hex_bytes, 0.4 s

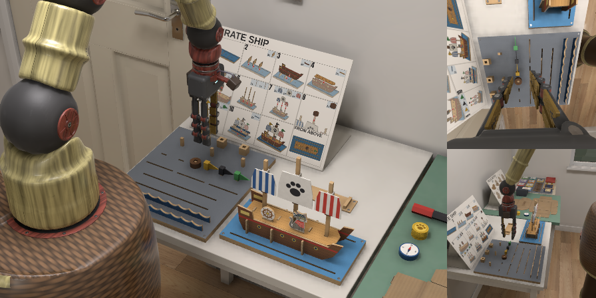R -57 1070 1531, 0 100 -1, -52 -1 -86, 41. Base. Camera 1207, -1 59 81, 100 2 0

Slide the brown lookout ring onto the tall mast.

5B775DB78800800800B06800800800
